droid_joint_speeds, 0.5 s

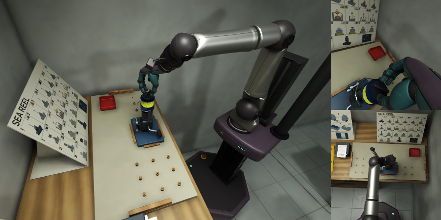R joints 8 10 -11 85 -33 68 70, 490 -232 1103, 4 -1 -100, 17 -99 1, 25, tips 15 27 124, 24 66 125, 7 67 126, -10 39 63, -22 39 58. Torso joints 575. Base. Camera 809 232 1484, -52 -57 -64, -79 61 9

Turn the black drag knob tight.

[0.02, 0.07, 0.00, -0.09, 0.03, -0.02, -0.06, 0.59, 0.000, -0.008, 0.000, 0.000, 0.008, 0.000, 0.000, 0.007, 0.000, 0.000, 0.003, 0.005, 0.000, 0.000, 0.002, 0.000, 0.000, 0.000, 0.000]
